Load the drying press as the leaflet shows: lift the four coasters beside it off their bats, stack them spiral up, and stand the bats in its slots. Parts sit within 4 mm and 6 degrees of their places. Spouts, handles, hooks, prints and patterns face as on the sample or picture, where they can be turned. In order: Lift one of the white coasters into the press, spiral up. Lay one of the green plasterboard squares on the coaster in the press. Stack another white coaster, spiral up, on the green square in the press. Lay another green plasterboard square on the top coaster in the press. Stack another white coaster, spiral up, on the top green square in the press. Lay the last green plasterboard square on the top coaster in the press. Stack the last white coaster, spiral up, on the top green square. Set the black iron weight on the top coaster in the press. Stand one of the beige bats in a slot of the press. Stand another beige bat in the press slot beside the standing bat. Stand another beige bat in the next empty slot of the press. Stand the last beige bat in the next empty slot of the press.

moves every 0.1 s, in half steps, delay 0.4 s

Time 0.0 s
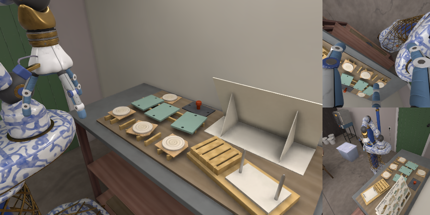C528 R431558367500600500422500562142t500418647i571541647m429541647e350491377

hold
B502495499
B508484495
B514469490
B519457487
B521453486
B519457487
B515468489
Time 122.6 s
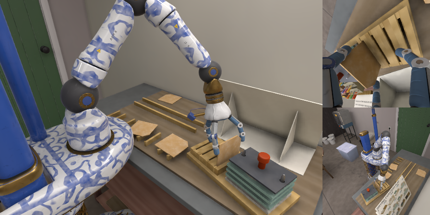C528 R546615397519594472551515585114t500430647i549529648m441535646e476500426

Rt500498500i503502500m498501500
Rt500495500i508504500m496502500
Ri512507499m495502500
Rt500498500i511506499m497501500
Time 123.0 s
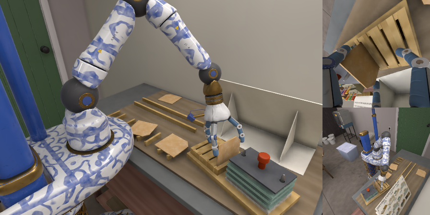C528 R546616398518594472551516585117t500428647i550529648m439536646e477501427

Ri508504498
R500498500t500501500i504502499m501499500
R500488500t500499500i504502499m499500500
R500474500500502498500
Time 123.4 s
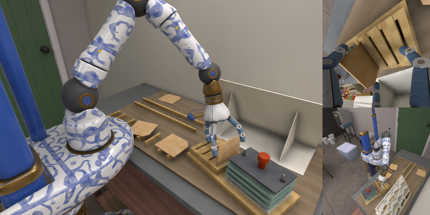C528 R545616398518594472551516585132t500423646i559534648m434539646e477501427

R500456500502504498500
R498446502502504500500i501501500
R493456505502504500500
R485474510t500501500i499500500m502499500
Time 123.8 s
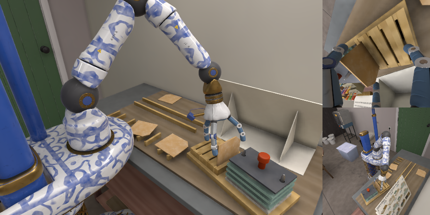C528 R545615398518594472551516585137t500423646i566538647m433538646e477501427

R471490525502504500500
R458496538504508498500t500501500e464486512
R446502551508514497500e458486514
R435510559512520497500e457484511
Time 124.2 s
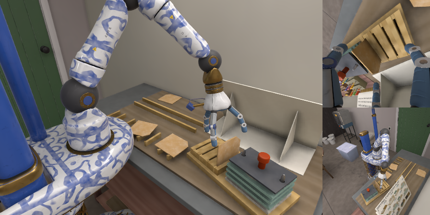C528 R544606399518595473553514583139t500422646i567539647m432539646e471496425

R429516565516524500500e457486507
R426518567518528498500
R422522568520532500500
R420522570520534500500
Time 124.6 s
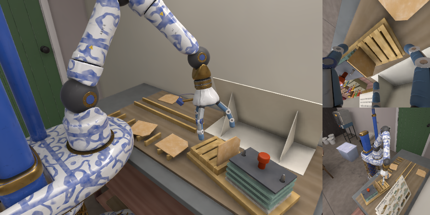C528 R535605407518595476560509580136t500423646i566538647m434538646e464493426

R422524572522536500500
R420526572522538502500
R420528570522538504500
R422528572522536504500
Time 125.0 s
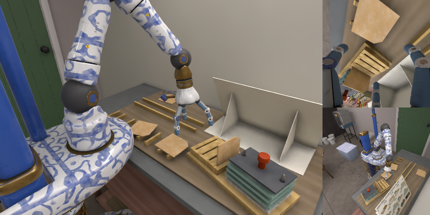C528 R519610422515598485575498566136t500423646i566538647m434538646e455490428

R422528570521534506500
R424528568519534506500
R429528565517530506500
R431528563515526506500
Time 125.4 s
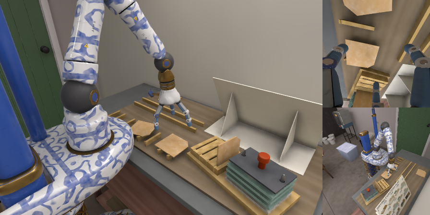C528 R502616437512599497590490542136t500423646i566538647m434538646e448488428

R435530559513522505500
R442530554510518505500
R458522540508512505500
R473514525506506505500
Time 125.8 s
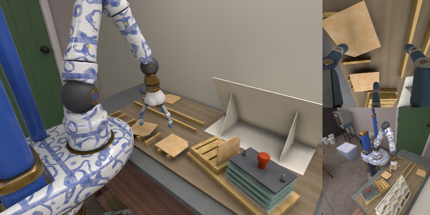C528 R487622452509599507598490519136t500423646i566538647m434538646e445489430

R489506511504502502500
R495502506
hold
hold
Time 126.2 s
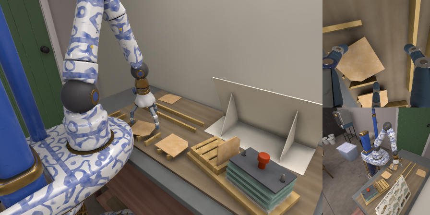C528 R476627462508599512599492506136t500423646i566538647m434538646e444491435

R502506502
R502516504
R502520502
R500518500t500503500i498499500m503498500
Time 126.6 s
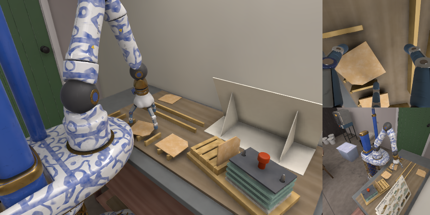C528 R475628463507599513600492506136t500423646i566538647m434538646e445491435

R500512498t500508500i493496500m508495500
Rt500511500i490494500m510494500
R498500498t500510500i491495500m505497500
Rt500500501i500500501m504497502
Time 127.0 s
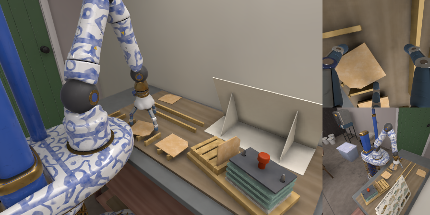C528 R475631463507599513600492506136t500424646i566538647m435538646e448493437

Rt500501502i497498502m509492503
R498500498t500502502i497498502m510491503
R498500498500500498500t500509501i493496500m510491501
Rt500511501m507492501
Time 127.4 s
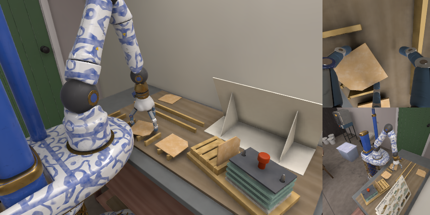C528 R475632463507599513600492506120t500431646i556532647m440537645e451494437

Rt500509501
Ri499499500m506490501
R502498500
R502492500500498500500
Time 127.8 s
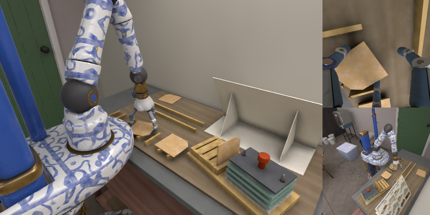C528 R475632462508599513599492506116t500428647i552530648m444535647e451493436

R502484500500494500500m506489500
R510482503500492500500e476494501
R522484504498490500500
R533486508498486500500
R539486508498480500500
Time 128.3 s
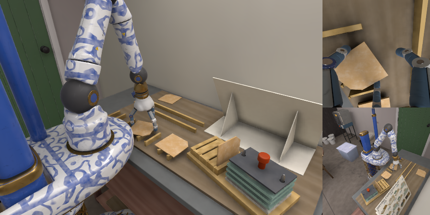C528 R475632462508599513599492506115t500429647i550529648m443535647e450493436

R545486511498474500500
R549488511498468500500
R553488512498462500500
R557490514500456500500t501508501m507489501
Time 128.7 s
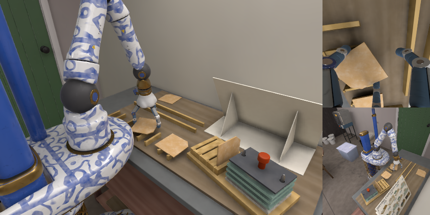C528 R479628463506599513599492514115t500429647i550529648m442535646e447492437

R563492515500450500500
R567494515500446500500
R567496515500448500500
R563500515500452500500
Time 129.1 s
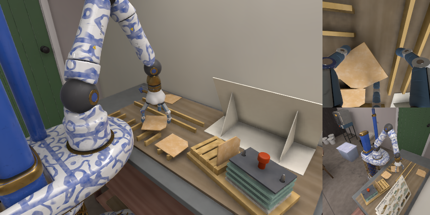C528 R489626466503599512593492536115t500429647i550529648m442535646e451494437

R557504514502458500500
R551508512502464500500
R549514511502466500500
R547518511502470500500
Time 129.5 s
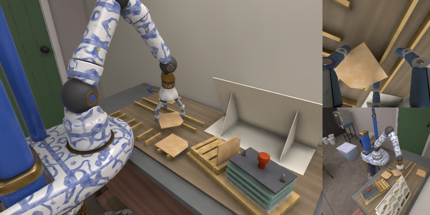C528 R502624469498599512573493568115t500429647i550529648m441534646e460497438

R537518510502476500500
R525514507502484500500
R514506503
hold
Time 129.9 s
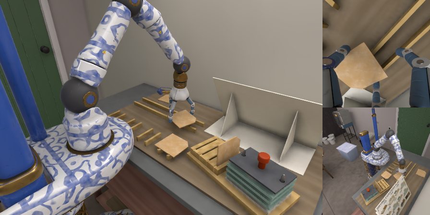C528 R513626471494599511551493586115t500429647i550529648m441534646e470503439

hold
hold
R498508502496500498500
R498514504492502495500
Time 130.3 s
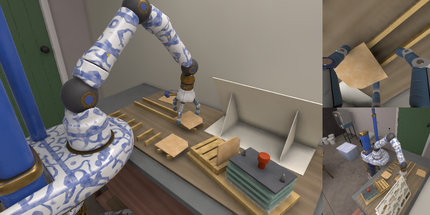C528 R519629473492599511539493592115t500429647i550529648m441534646e475508440

R497518506491502493500
R497516506490502495500t501506501m506493501
R498510502494500497500t500502500m502497500
Rt500499500m499500500
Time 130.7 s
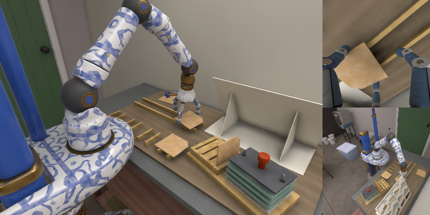C528 R519630473493599510539493592115t500429647i550529648m441534646e475508440

Rt500499500i501501500m499500500
Rt500498500i502501500m498501500
Rt500498500i503502500m498501500
Rt500496500i508504500m496502500
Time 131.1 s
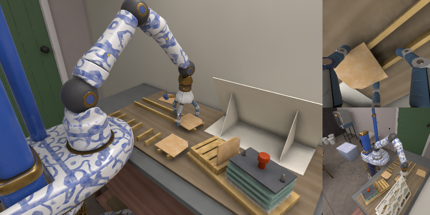C528 R519633474496600504540497592116t500428646i550529648m441535646e473510445

Rt500495500i513508499m494503500
Rt500498501i512507499m495502501
Rm498501501
Rt500502500
hold
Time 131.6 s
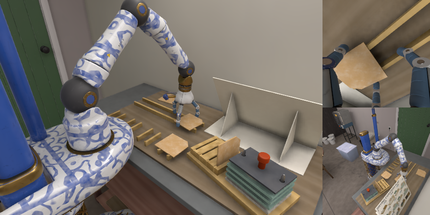C528 R519633474497600505540497592124t500424646i554531648m438536646e473510445

Ri501501499
hold
hold
R500492500t500498500i502501500m498501500
R502484498502500502500t500501500i500499500m501500500
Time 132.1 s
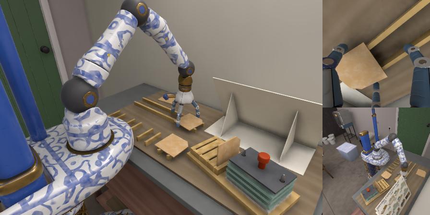C528 R519633474497600505540497592137t500423646i566538647m434538647e473510445

R507476491506500505500t500501500i499499500e502486484
R512472483509500507500m501499500
R519474472515498510500
R524480466519498512500
R524492468517500512500
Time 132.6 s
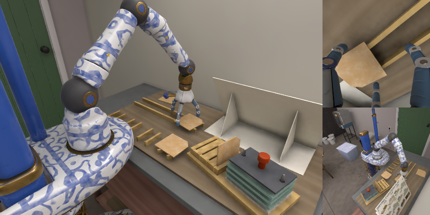C528 R519631473496600505540497592138t500423646i567538647m433539647e473510444

R517504476513500507500
R507506487
hold
R500500500
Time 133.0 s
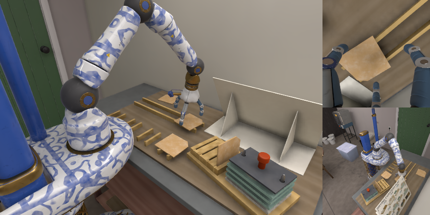C528 R523626468489598516540490591136t500424646i566538647m434538647e478507436

hold
hold
hold
hold
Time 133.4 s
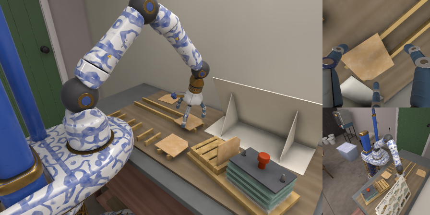C528 R524627465486597520540487591136t500424646i566538647m434538647e482507431

R498500500
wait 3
R502506500500500502500
R502514498502498502500
R502518498
R500516498t500502500i497499500m502499500
R500510498t500508500i493496500m507496500
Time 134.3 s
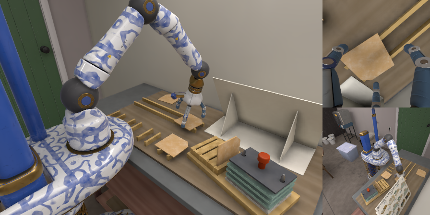C528 R524627465486597520540487591136t500424646i566538647m434538647e482507432

R500506498t500511500i490494500m510494500
Rt500510500i496498500m509495500
R500502500t500496500i496498500m498501500
R502502500t500497501i499499500m502497501
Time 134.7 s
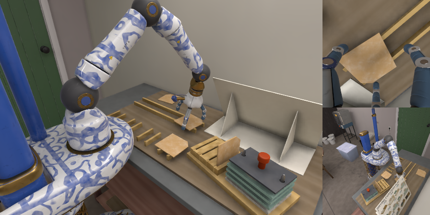C528 R525630465485597521539487591134t500424646i565537647m434538647e484509432

Rm502496501
R502500498t500502500i498499500m504496500
R500500496t500503500
hold
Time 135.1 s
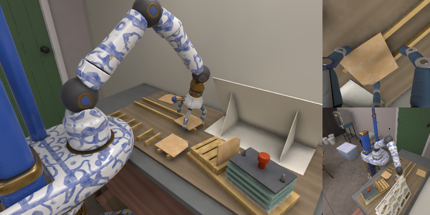C528 R525631465485597521539487591122t500430646i557533647m440537646e484510432

Rm502498501
hold
hold
R500490500
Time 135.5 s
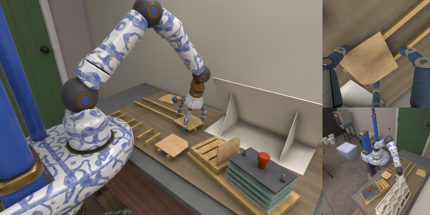C528 R525631465485597520539487591120t500428646i555532647m441535646e485510432

R500480500
R498468504
R495456506
R493444507
R493438509
